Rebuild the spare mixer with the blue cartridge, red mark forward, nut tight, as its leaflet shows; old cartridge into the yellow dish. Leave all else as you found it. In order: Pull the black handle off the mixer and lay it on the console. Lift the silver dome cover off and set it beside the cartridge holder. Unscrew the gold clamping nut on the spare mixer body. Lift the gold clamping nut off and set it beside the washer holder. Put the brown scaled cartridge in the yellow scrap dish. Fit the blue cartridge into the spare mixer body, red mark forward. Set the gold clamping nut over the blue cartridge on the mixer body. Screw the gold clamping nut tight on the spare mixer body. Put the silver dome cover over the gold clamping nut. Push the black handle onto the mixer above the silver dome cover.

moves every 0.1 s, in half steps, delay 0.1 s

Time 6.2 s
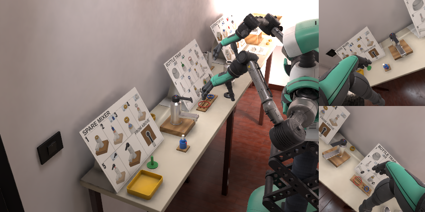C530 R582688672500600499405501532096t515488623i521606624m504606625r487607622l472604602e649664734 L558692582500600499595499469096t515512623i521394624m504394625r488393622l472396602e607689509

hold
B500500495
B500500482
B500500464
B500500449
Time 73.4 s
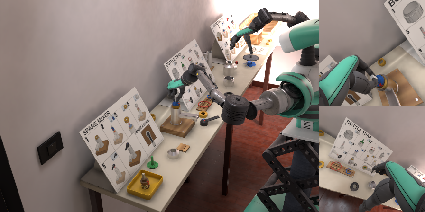C530 R606688701500600499422501563096t515488623i521606624m504606625r487607622l472604602e690665736 L515725641494600504587507451000t517464624i516444626m506455563r490457556l478458551e568686547

Lt498529503i503467502m498485549r500500503l501501502
Lt498541502i504460500m498453556r500502507l501501503
Lt500536498i506471497m501437538r500502508l500501504
Lt501521496i505482496m502452512l500501503
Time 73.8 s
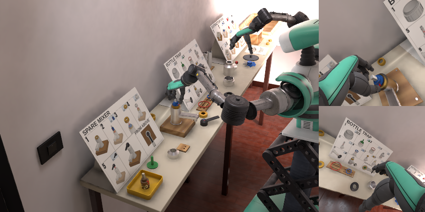C530 R606688701500600499422501563096t515488623i521606624m504606625r487607622l472604602e690665736 L515726641494600503587507451077t515502626i520404627m504416625r490459562l479459554e568686547

Lt500511497i503490497r500501503l501502504
Lr500500502l501502503
Lm500498500r500500501
Ll500500502
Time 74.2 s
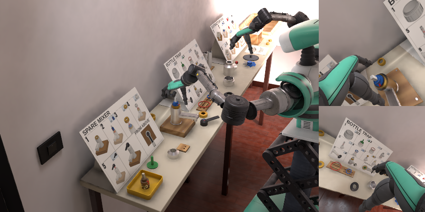C530 R606688701500600499422501563096t515488623i521606624m504606625r487607622l472604602e690664736 L515726641494600503587507451096t515513623i523397625m506394625r490460566l479462558e568686547

L500498500
L502478499
L502454499
L509436505499490498500
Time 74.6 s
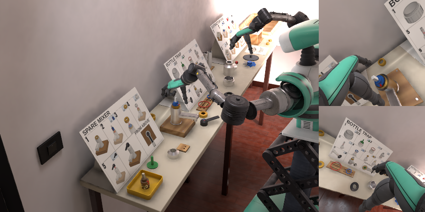C530 R606688701500600499422501563096t515488623i521606624m504606625r487607622l472604602e690664736 L515722641494600504587507451096t515513623i523397625m506393625r490460566l479461559e568685547

L516436510499478498500t500498501i501500500m500502500
L538460525499468498500t500493502i501506500m500508500
L557492538499464498500t500488501i500510500m500512500e485470544
L573516548499462498500t500487501i500509499m500512500e483466558
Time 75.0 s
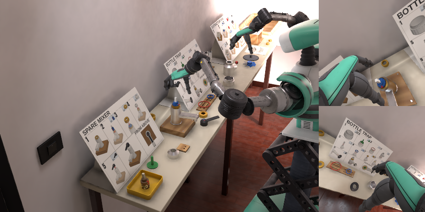C530 R606688701500600499422501563096t515488623i521606624m504606625r487607622l472604602e690664736 L522714645495600502595506469089t514507624i524404626m506401625r490460566l479461559e565680554

L579526552499462498500t501490500i500509499m500512500e482466572
L581532551499462498500i500510500m500512500
L578534550498462496500i500506500m500505500
L570538547500460496500t500498498i500504500m500505500
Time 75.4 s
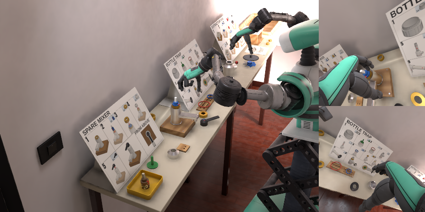C530 R606688701500600499422501563096t515488623i521606624m504606625r487607622l472604602e690665736 L538720656495600500600505496066t515496625i523416625m506415625r490460566l479461559e562674569

L561544542501460497500t500496500i500501500m500501500
L553554533501460497500t500497500i500503500m500504500r500500499
L546560528500462496500t500499500i500501500m500501500r499500500e499506580
L534568522500462496500r499500500
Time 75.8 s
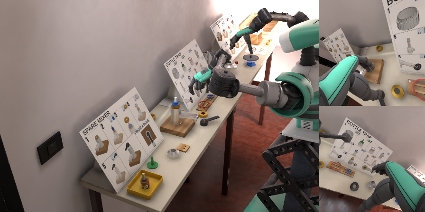C530 R606688701500600499422501563096t515488623i521606624m504606625r487607622l472604602e690664736 L550732664498600499596502528060t515493625i523418625m506418625r490460566l479461559e560674587

L526574519501462497500t500494500i500502500m500502500r500500499l500499499e502518567
L517584512501462497500t499499500i500499500m500499500r501500500l500499500e504516557
L510584507501464497500t500498500i501500500m500501500e503522545
L503568501502474499500t500499500i500498500m500499500l500500501e501526530
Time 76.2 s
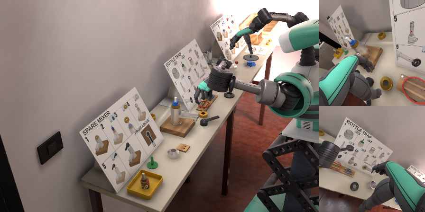C530 R606688701500600499422501563096t515488623i521606624m504606625r487607622l472604602e690664736 L554749666500600499585501552057t515490625i524418625m506418625r490460566l479460559e561678599

L502552499502486499500t500499500i500499500e499526516
L500530500502494499500e498516505
Le500502500
hold
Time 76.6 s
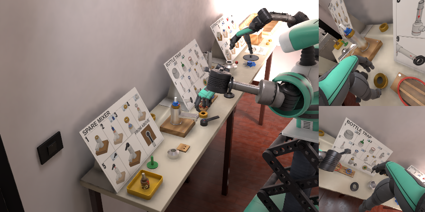C530 R606688701500600499422501563096t515488623i521606624m504606625r487607622l472604602e690664736 L554755666500600500583500556057t515490625i524417625m506417625r490460566l478461560e560682601

hold
hold
hold
L497520499
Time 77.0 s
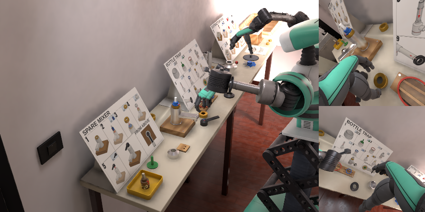C530 R606688701500600499422501563096t515488623i521606624m504606625r487607622l472604602e690664736 L554755666500600500583500556057t515490625i524417625m506417625r490460566l478461560e561681601

L499542498t500495500i500503500m500502500l500500499
L500550500t500498500l501500500
L500542500t500496500i500505500m500505500
L500524500t500496500i500505500m500505500
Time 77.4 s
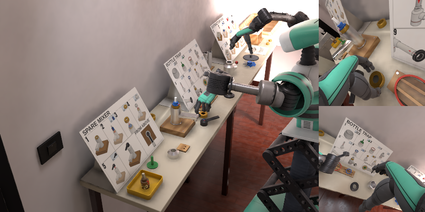C530 R606688701500600499422501563096t515488623i521606624m504606625r487607622l472604602e690664736 L553764666500600500583500556050t515486625i524421625m506421625r490460566l479461560e560686603

Li500505500m500505500
Lt500496500i500505500m500505500
Lt500501500i500500501m500505500
Li500499500m500505500
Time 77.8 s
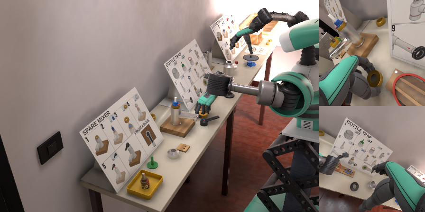C530 R606688701500600499422501563096t515488623i521606624m504606625r487607622l472604602e690664736 L553764666500600500583500556045t515485625i524424626m506426626r490460566l479461560e560686603

Lt500495499i500502499m500501499
L500496500t500487498i499506499m500502499r500500498l500500498
L500478500500496500500t501482497i499508499m500505498r500500497
L502454499500490500500t501485498l500500497
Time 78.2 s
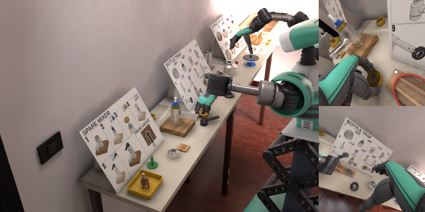C530 R606688701500600499422501563096t515488623i521606624m504606625r487607622l472604602e690664736 L553763666500600500583500556042t515483624i524425625m506426625r491460564l479461558e560686603

L502426499500482500500t501485498i499509499m500508498r500500497e504466500
L500404500500474500500r500500497l501500498e513436505
Re500500500 L500392500500470500500l501499498e525414511
L497388499500470500500m500507498r499500497l500500498e534404511
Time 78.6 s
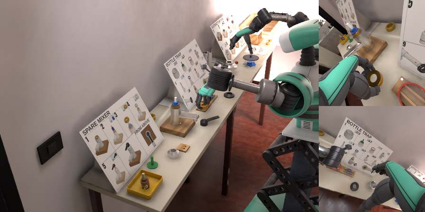C530 R606688701500600499422501563096t515488623i521606624m504606625r487607622l472604602e690664736 L553742666500600500570500571042t515483624i523426626m506427625r491460561l479460555e563674603

L492394493499468498500e537410505
L481396487500466500500i500508498r500499497l500500498e537424503
L465406476500464500500e527444492
L447422467500462500500e514468483
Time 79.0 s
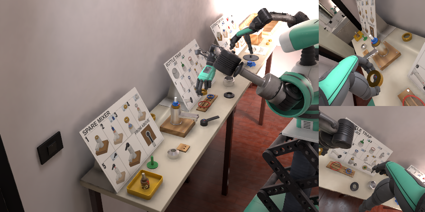C530 R606688701500600499422501563096t515488623i521606624m504606625r487607622l472604602e690664736 L548722663500600501550500586042t515483624i524426625m506427625r491459558l479460553e570658603

L431442455500464500500i499507499r499499499l500499498e501488478
L420460446500466500500e492502477
L414470442500468500500e489508476
L412478441500470500500r500499499l500499499e488512483
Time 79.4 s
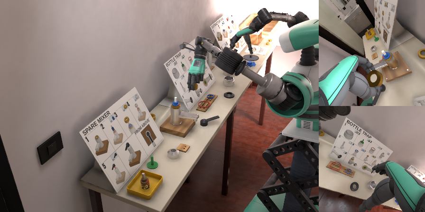C530 R606688701500600499422501563096t515488623i521606624m504606625r487607622l472604602e690665736 L534714653500600501530499595042t515483624i524426625m506427625r490458557l478459551e569657598

L414486441498470501500e490514492
L418494445498468501500e494514501
L440520459499470503500e490522507
L463544477501474502500e488528508
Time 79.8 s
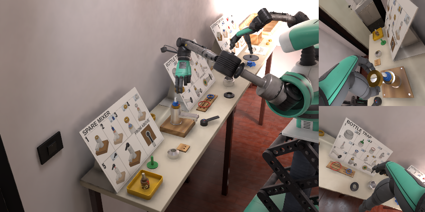C530 R606688701500600499422501563096t515488623i521606624m504606625r487607622l472604602e690664736 L517715642500600500506500600042t515483624i524426625m506427625r490458556l478458551e567661598

L484556490500484500500
L495550498
L500542500
L502534499501500502500
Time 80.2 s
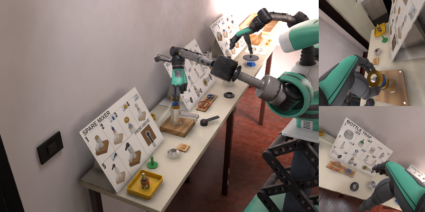C530 R606688701500600499422501563096t515488623i521606624m504606625r487607622l472604602e690664736 L515725641501600500501500600042t515483624i524426625m506427625r490458556l478458551e565666599

L502518499
hold
L501500502
hold
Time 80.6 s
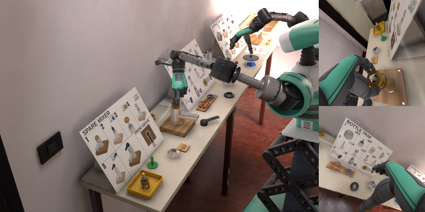C530 R606688701500600499422501563096t515488623i521606624m504606625r487607622l472604602e690664736 L516727641500600501501499600042t515483624i524426625m506427625r490458556l478458551e564667598

hold
Lt502485497r500499500
L502500499
L502504499
L502506499
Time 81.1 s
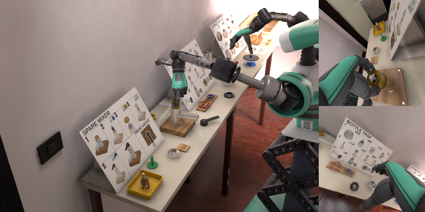C530 R606688701500600499422501563096t515488623i521606624m504606625r487607622l472604602e690664736 L516728641500600501501499600042t516483624i524425625m506427625r490457556l478458551e564667598

L500508500
L500508500
L500508500
L500508500
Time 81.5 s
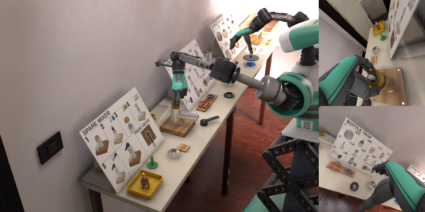C530 R606688701500600499422501563096t515488623i521606624m504606625r487607622l472604602e690664736 L516730641500600501501499600042t516483624i524425625m506427625r490457556l478458551e564668598

L500510500
hold
L500502500
L500502500
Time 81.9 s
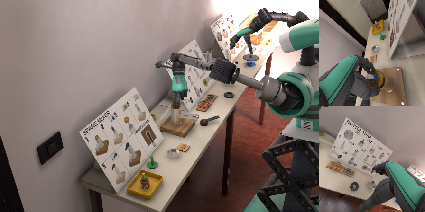C530 R606688701500600499422501563096t515488623i521606624m504606625r487607622l472604602e690664736 L516731641500600500501500600042t516483624i524425625m506427625r490457556l478458551e563669599

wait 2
L499502498500542500500
L497502499500586500500
L499502498500610500500
L499504498500614500500e496500399
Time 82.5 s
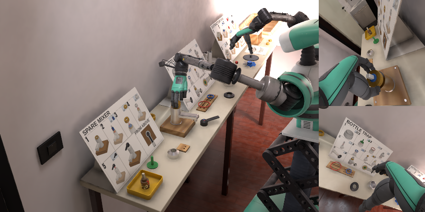C530 R606688701500600499422501563096t515488623i521606624m504606625r487607622l472604602e690664736 L516731641500600500548500588042t516483624i524425625m506427625r490457556l478458551e563665588

L497504499500616500500e493524389
L498502501500616500500e495548383
L498502501500616500500
L500502500500616500500
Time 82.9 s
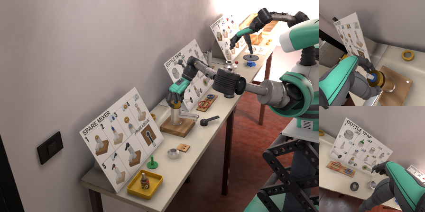C530 R606688701500600499422501563096t515488623i521606624m504606625r487607622l472604602e690665736 L515731641501600500594499534042t516483624i524425625m506427625r490457556l478458551e563672565

L500502500500616500500t499485498i499508499m500506499
L500502500500616500500e524542419
L499502498501610502500
L499502498501602502500
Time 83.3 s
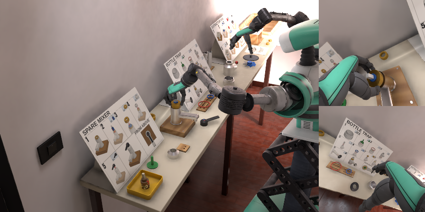C530 R606688701500600499422501563096t515488623i521606624m504606625r487607622l472604602e690664736 L515731641501600499589499454042t516482624i524425625m506426625r490457556l478458551e567681549

L499502498500596500500
L499502498499596498500
L499502498501596497500
Re500500500 L499502498502600499500e478516539
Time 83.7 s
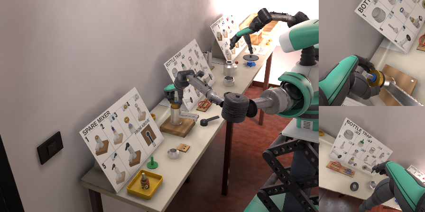C530 R606688701500600499422501563096t515488623i521606624m504606625r487607622l472604602e690664736 L515731641500600499538499408042t516482624i524425626m506426625r490457556l478458551e567684549

L499502498500604500500
L502502499499610498500
L502502499499614498500t500490499i499508499m500506499
L502504499499616498500t500497500i500503500m500502500
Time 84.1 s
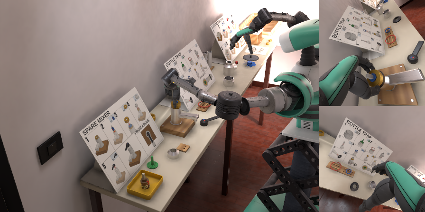C530 R606688701500600499422501563096t515488623i521606624m504606625r487607622l472604602e690664736 L515731641499600500465499406042t515481624i524424626m506425626r490457556l478458551e560686564

L504502498499602498500t500501500i500499500m500499500e480498619
L502502499499526498500t500501500i500499500
L499502498497442499500t500502500i500498500m500498500
L498500492500394500500t500502500i500497500m500497500
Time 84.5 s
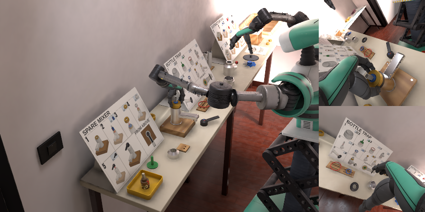C530 R606688702500600499422501563096t515488623i521606624m504606625r487607622l472604602e690664736 L515732642500600500430500428045t515484625i524423626m506424626r490457556l478458551e559686571

L499496494502386499500t500504500i500495500m500495500r500501501l500501501e533496384
L501496497502388499500m500495500r500500503
L501498502502392499500m500497499r500501504l500501504
L501498502503396501500i500501500m500500499r500501503l501501503
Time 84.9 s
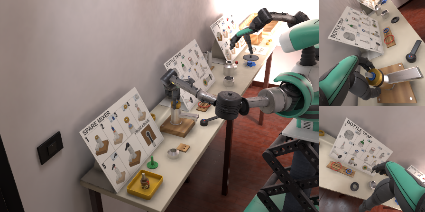C530 R606688701500600499422501563096t515488623i521606624m504606625r487607622l472604602e690664736 L515732640500600498502498400054t515487625i524418626m506418626r490457558l478459552e565686551

L503498501503402501500r500503504l501501506
L503498501502404499500r500502504
L500498500502402499500r500502503l500501504e502486504
L501500502500400500500r500500502l500500502
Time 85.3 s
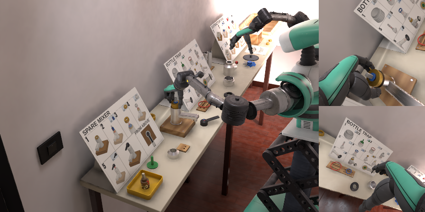C530 R606688701500600499422501563096t515488623i521606624m504606625r487607622l472604602e690664736 L515732641501600499566499425054t515488625i524419626m506418625r490460563l479461558e568685547

L501500502500394500500r500500502
L501500502500388500500e475466566
L500500500500384500500r500499501
L500498500498382501500e475462599
